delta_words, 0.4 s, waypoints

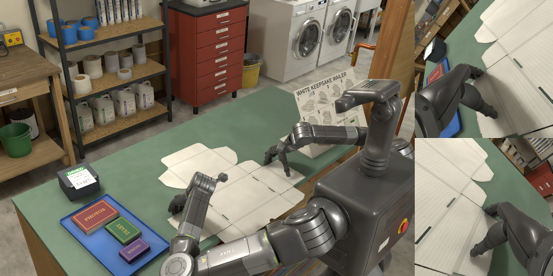R 299 989 1302, 6 100 -7, -63 9 77, 96, tips 15 -12 123, 21 106 124, 4 106 125, -13 107 122, -28 103 103. L -47 989 1016, 6 100 -8, 63 -10 -77, 96, tips 15 12 123, 21 -106 124, 4 -106 125, -13 -107 122, -28 -104 102. Base. Camera 1869, 1 54 84, 100 -1 0

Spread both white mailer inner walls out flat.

R right 15 down 2 near 30 ccw 3 tipright 1t500500500i500500500m500497500r500500500l500502499 L right 29 down 1 near 50 ccw 1t500500500i500500500m500502501 B500500500
